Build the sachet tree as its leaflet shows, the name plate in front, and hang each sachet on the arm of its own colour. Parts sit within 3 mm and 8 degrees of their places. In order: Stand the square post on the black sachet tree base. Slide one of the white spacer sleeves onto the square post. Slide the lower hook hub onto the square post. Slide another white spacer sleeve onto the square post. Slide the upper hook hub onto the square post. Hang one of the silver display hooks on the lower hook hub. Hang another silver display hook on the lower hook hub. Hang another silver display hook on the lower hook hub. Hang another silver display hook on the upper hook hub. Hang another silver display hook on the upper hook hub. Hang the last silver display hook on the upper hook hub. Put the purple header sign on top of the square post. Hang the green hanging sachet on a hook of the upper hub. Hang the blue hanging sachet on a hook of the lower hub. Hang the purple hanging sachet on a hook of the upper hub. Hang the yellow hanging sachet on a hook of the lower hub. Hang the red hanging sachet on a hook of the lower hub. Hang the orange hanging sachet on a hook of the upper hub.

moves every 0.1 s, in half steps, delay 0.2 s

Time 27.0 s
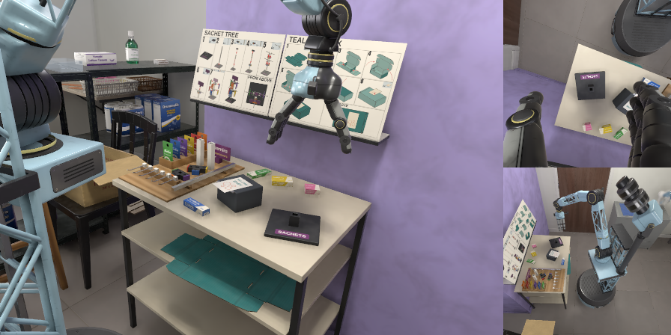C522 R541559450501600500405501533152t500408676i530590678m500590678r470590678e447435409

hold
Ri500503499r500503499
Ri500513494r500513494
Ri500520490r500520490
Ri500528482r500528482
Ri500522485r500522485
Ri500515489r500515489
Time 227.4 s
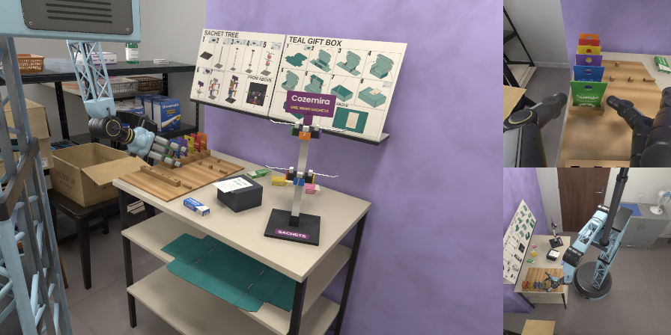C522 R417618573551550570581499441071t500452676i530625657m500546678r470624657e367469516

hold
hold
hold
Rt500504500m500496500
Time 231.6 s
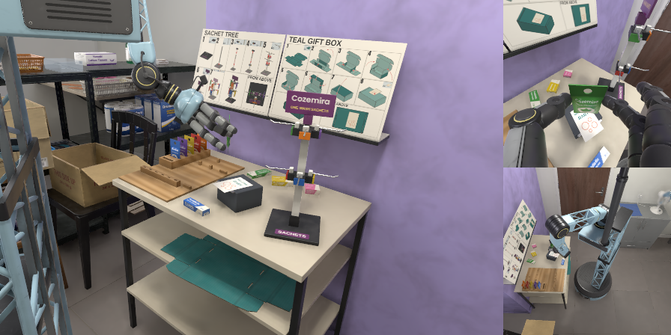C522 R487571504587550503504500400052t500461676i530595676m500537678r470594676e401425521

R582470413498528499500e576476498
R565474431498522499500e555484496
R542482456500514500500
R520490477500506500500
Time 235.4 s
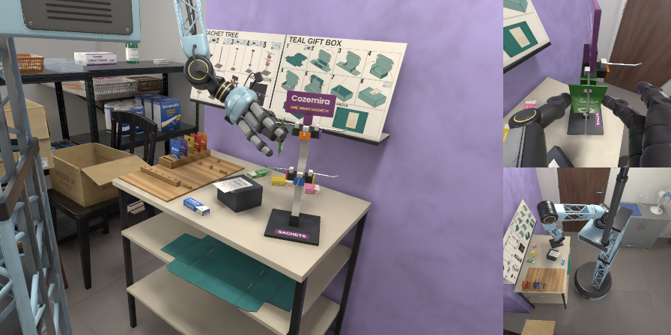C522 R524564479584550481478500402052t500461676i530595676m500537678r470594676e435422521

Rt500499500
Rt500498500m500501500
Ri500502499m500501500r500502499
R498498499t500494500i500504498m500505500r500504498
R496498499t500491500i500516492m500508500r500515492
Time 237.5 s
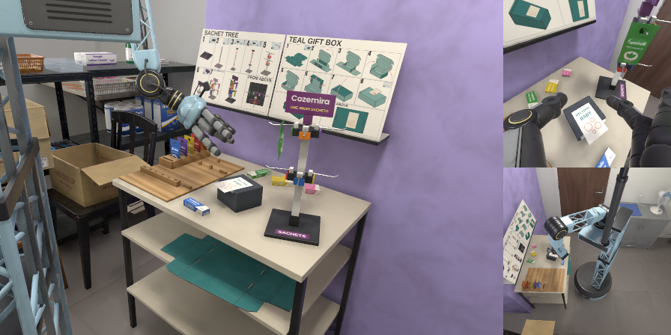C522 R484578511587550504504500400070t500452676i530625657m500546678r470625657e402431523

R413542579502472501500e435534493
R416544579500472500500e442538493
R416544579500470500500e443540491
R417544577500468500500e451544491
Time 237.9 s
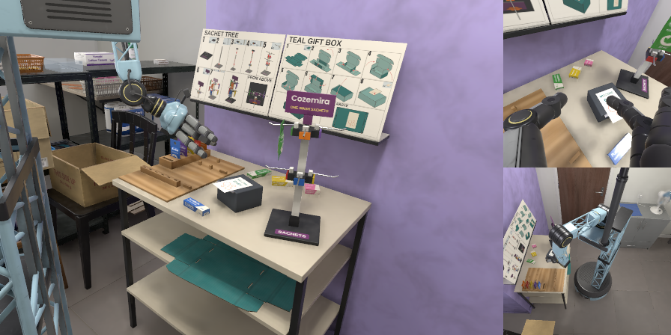C522 R467586527585550519522500403070t500452676i530625657m500546678r470625657e390438522

R416544579502466501500e447540489
R418544580502466501500e455542489
R418546580502464501500e457544488
R419546578500462500500e460548488
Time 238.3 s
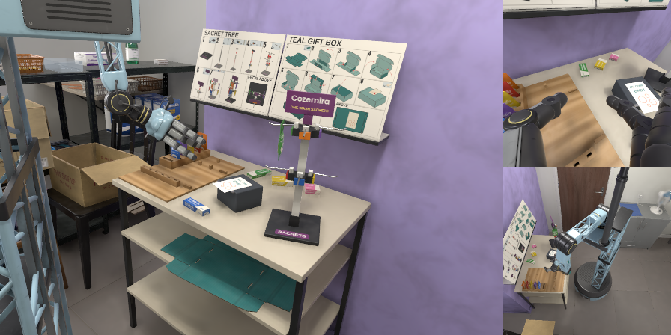C522 R450595543579549536542499409070t500452676i530625657m500546678r470625657e379446520

R419544578500460500500e457548486
R420544577502460501500
R426544571501460503500
R436540563499464502500
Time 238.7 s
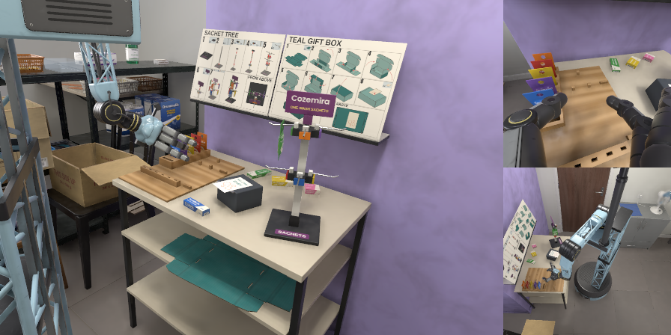C522 R433604560568549554563499422070t500452676i530625657m500546678r470625657e371455518

R455528547500474500500e484530492
R471516526502484501500e486520493
R488506511
hold
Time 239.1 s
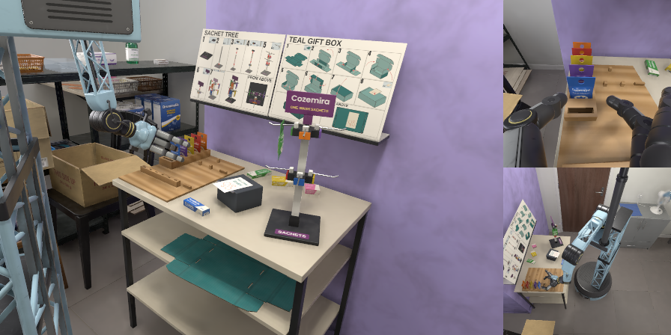C522 R419612573554549568579499438070t500452676i530625657m500546678r470625657e366464516

hold
hold
hold
hold
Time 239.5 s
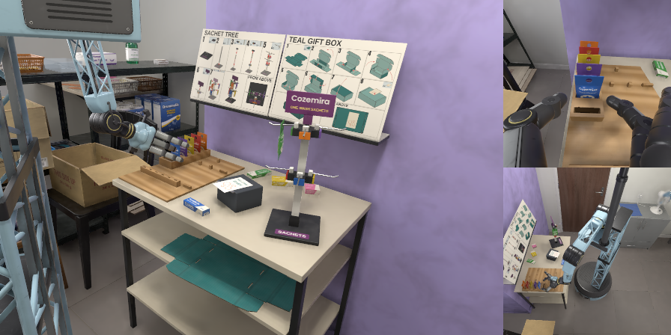C522 R417613574552549570581500441070t500452676i530625657m500546678r470625657e366465516

R505502503
R507506507
R515512517
R522518524497498501500
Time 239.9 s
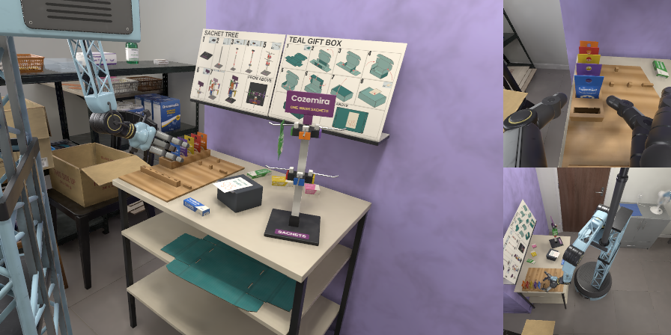C522 R418613575552549570581500441070t500452676i530625657m500546678r470625657e366465516

R524520528
R521518526
R516516520
R513512516e506518502
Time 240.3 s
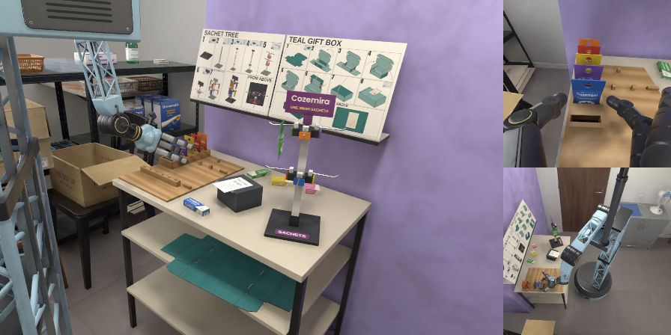C522 R422617579551550570581499441070t500452676i530625657m500546678r470625657e370468517

R509508511
R504504508
hold
hold
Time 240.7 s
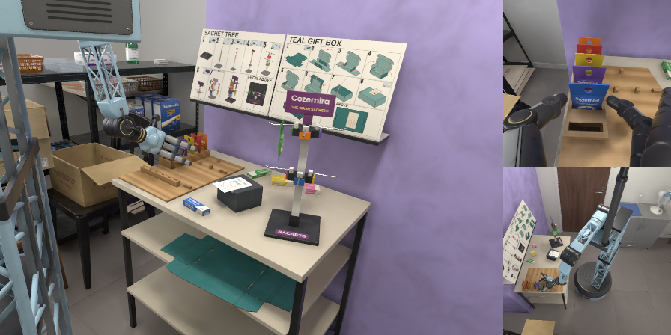C522 R424619583551550570581499441070t500452676i530625657m500546678r470625657e371471518

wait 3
Rt500504500m500496500
Rt500505500m500495500
Rt500505500m500495500
Rt500505500m500495500
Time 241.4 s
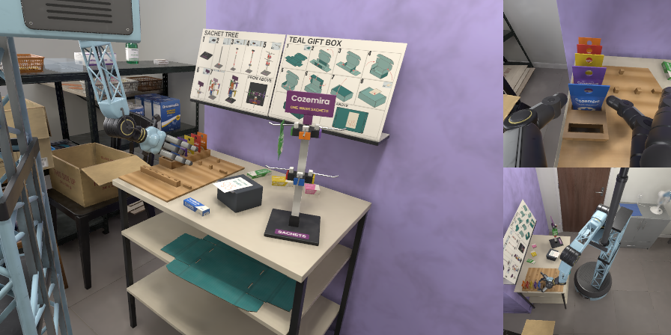C522 R424619583551550570581499442070t500452676i530625657m500545678r470625657e372471518

Rt500505500m500495500
Rt500505500m500495500
Rt500501500m500499500
Rt500503500i500499501m500495499r500498502
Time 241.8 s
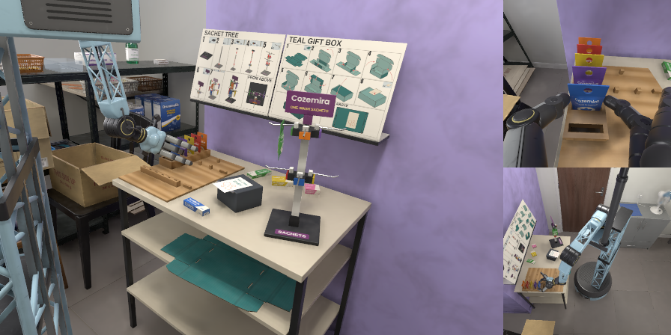C522 R424619583551550570581499442058t500458676i530625657m500539678r470625657e372471518

Rt500505499i500494505m500490498r500493506
Ri500493506
Rt500507499i500493506m500490498r500492506e511500505
Ri500492506r500492506e538494516
Ri500492506r500492506e559488523
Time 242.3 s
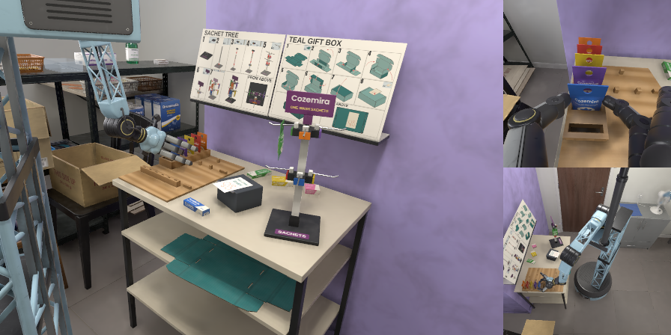C522 R424619583551550570581499442055t500459676i530620661m500537678r470620661e372471518

Ri500492506r500492505e564494523
Ri500492505r500492505e563496521
R498500499r500492505e564496519
Ri500497502r500492505e572500519
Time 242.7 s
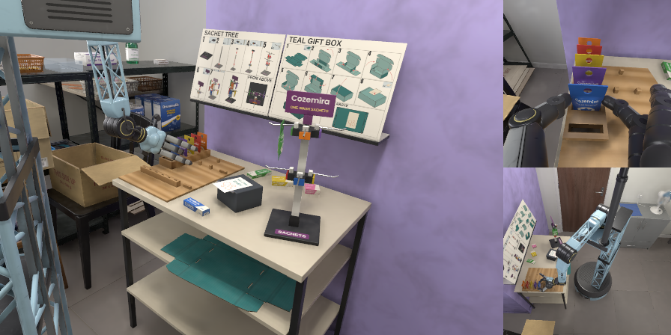C522 R424619583551550570581499441053t500460676i530612668m500537678r470611668e381470522

Ri500495503r500492504e567502516
Re568504514
Ri500497501r500496502e567502511
R500500500i500499500r500496502e568506509
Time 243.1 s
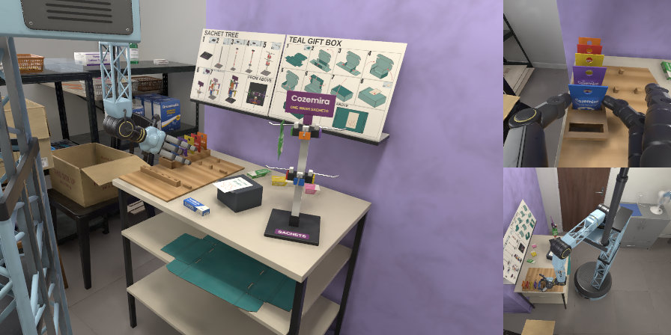C522 R424619583552550569581499441052t500461676i530606671m500536678r470601674e394469525

Ri500498501e565510507
Ri500496502e566514506
Re570512503
Re574516501
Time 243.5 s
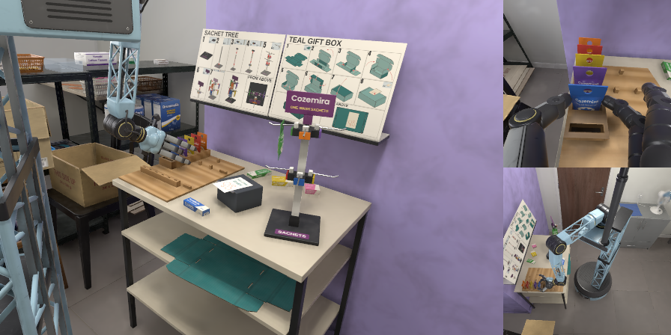C522 R424619583552550569581499441052t500461676i530602673m500536678r470596676e407471527

Ri500497501e570518499
Re564520497
R498500499e561524495
Ri500498501e562524493
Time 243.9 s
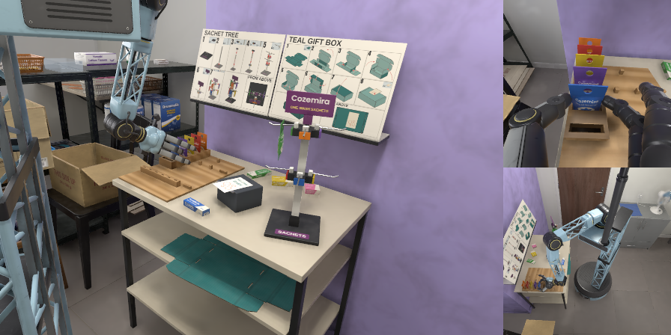C522 R424619583552550569581499441052t500461676i530598675m500536678r470595676e421474527

Re563524492
R500500500e563528489
Re562528486
Re562532483
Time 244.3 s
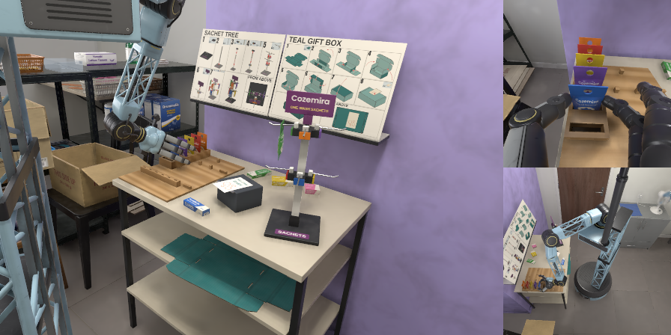C522 R424619583552550569581498441052t500461676i530595676m500536678r470595676e433478526

Re560534482
Re555534482
R500500500e555534479
Re550536478
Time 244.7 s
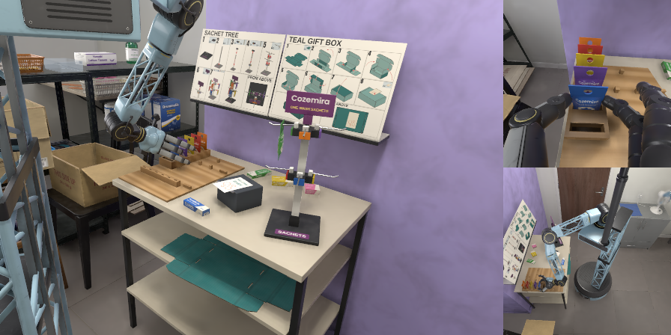C522 R424619583552550569581498441052t500461676i530594677m500537678r470595676e445484523

R499500502502498501500e553538475
Re548540474
R500500500e548542472
Re547544469
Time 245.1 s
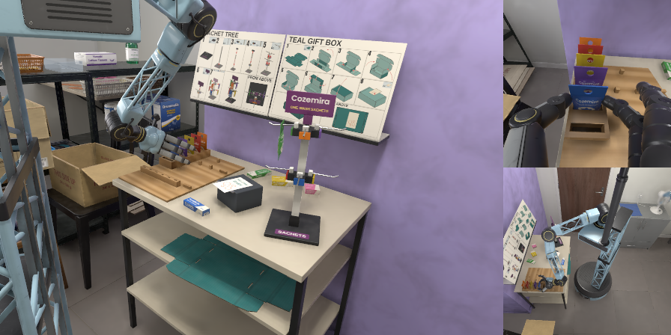C522 R424619583552550569581498441052t500461676i530594677m500537678r470595676e456491519

R500498500e535534476
R500498500
R500494500
R500488500502500501500
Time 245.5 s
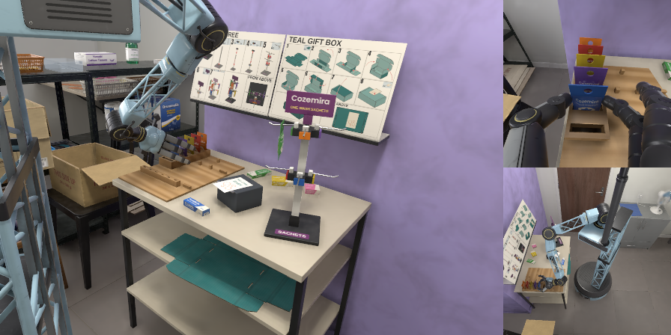C522 R424619583552551569581498441052t500461676i530594677m500537678r470595676e464499514

R500478500
R500470500
R500466500
R500464500
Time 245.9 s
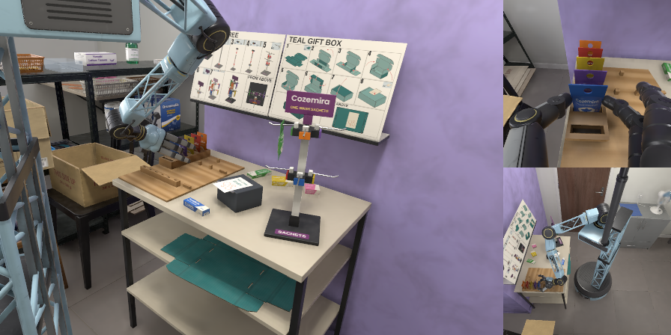C522 R424617583551550570581499441052t500461676i530594677m500537678r470595676e466498513

R509464487
R523470469500498500500
R540474443500496500500
R554474426501494498500
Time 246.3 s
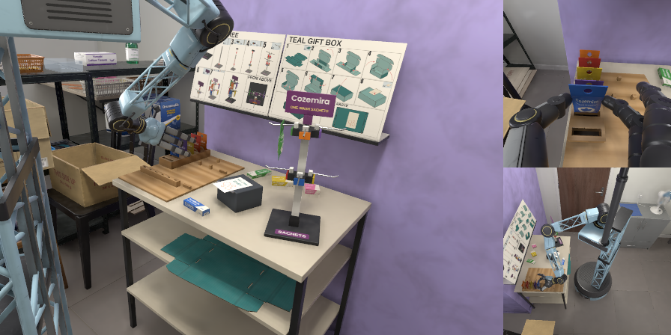C522 R425610582551550570581499441052t500461676i530594677m500537678r470595677e468493514

R563474410500494500500
R568472398500494500500
R572472392500494500500
R572472389501494498500
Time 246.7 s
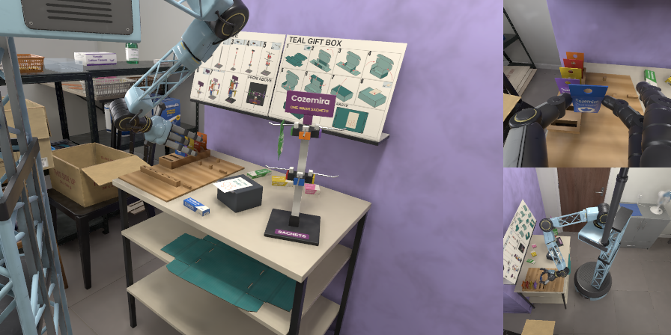C522 R434605569548550572583499444052t500461676i530594677m500537678r470595677e480486510

R570474388501494498500
R567474388501494498500
R568474387500494500500e558468457
R567476386500494500500e550468461
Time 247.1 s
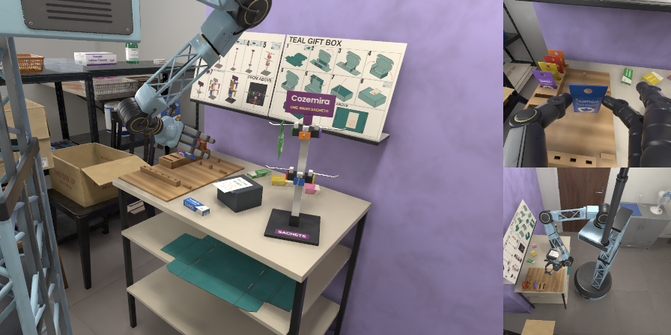C522 R448599547545550574586499449052t500461676i530594677m500537678r470595677e495479502

R567476386501494498500e549474458
R565478385501492498500e549478456
R565478385501492498500e547480455
R563478383500492500500e544482452
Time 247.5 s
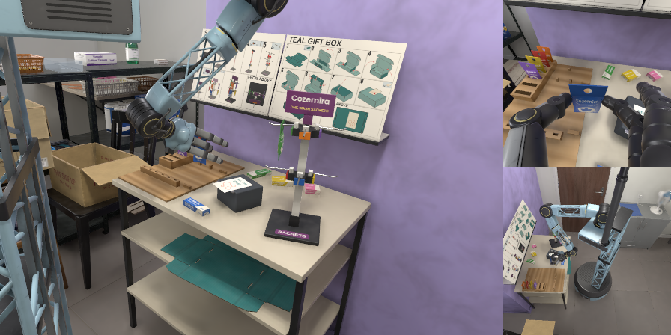C522 R461594524541550576588500453052t500461676i530594677m500537678r470595677e506472493

R563480383498494499500e542486451
R563482383498494499500e540490450
R563484383501492498500e541492453
R563484383501492498500e538498451
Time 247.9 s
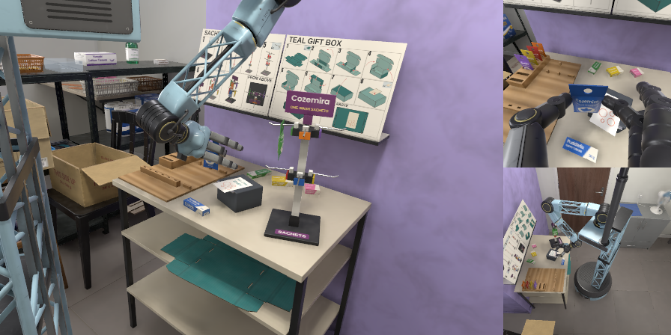C522 R474590501536550578591500459052t500461676i530594677m500537678r470595677e516468484

R565486385501492498500e537500448
R567490386500492500500e534504446
R571496386500490500500e535504444
R576498390501490498500e533508443
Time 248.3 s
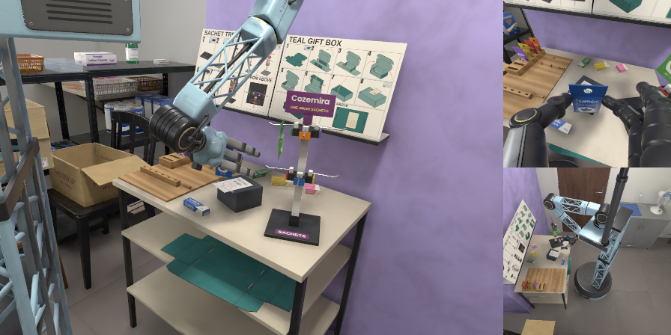C522 R486586477531550581593499464052t500461676i530594677m500537678r470595677e523467474

R584504395501492498500e533506443
R590514404500492500500e529506445
R601524421498492499500e523506451
R611532437498492499500e519506457
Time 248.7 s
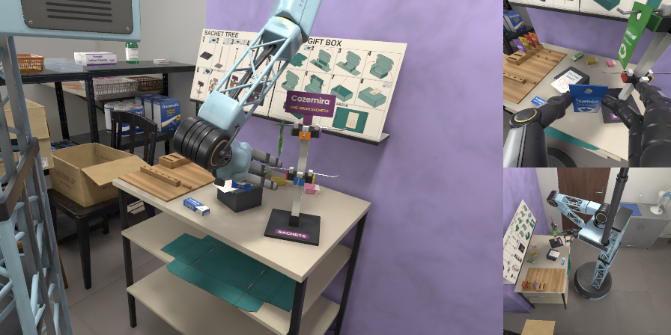C522 R501586455526550583596499471052t500461676i530594677m500537678r470595677e530467462

R611540459500494500500e526494443
R607542480500496500500e528484437
R587532493498498499500e518486455
R553520499
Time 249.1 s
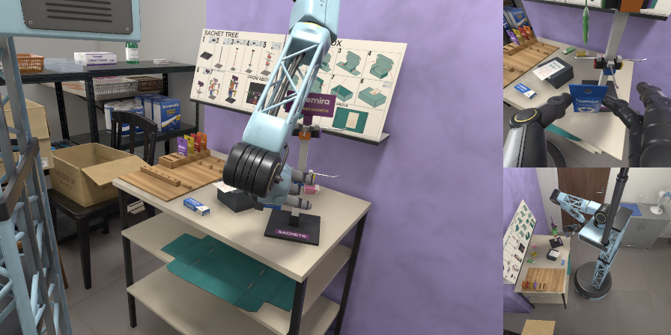C522 R522592442520550584597500477052t500461676i530594677m500537678r470595677e535468452

R524510504
hold
hold
hold
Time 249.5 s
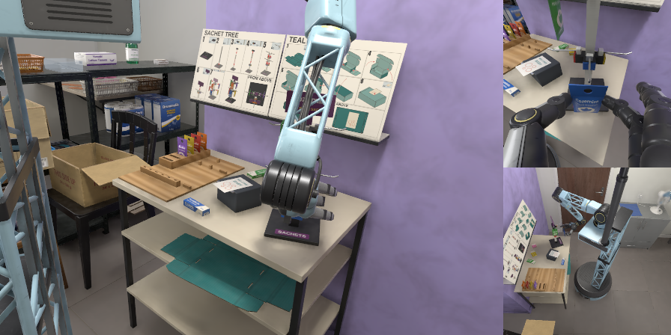C522 R535597441519550585598500479052t500461676i530594677m500537678r470595677e538467446

R500500500
hold
hold
R499498504
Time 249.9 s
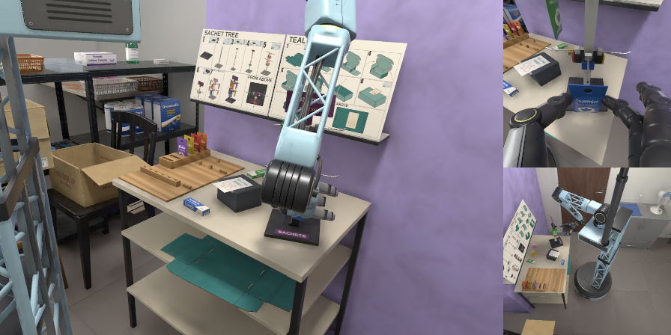C522 R535597441519550584598499478052t500461676i530594677m500537678r470595677e537467446

R499498509
R501498517499498502500
R503498524
R506502531
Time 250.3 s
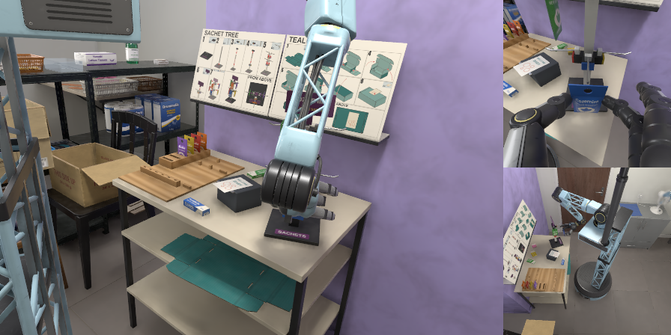C522 R535597442520550584598499478052t500461676i530594677m500537678r470595677e537466447

R506506531
R507506533
R508504534
R508504534e491494521
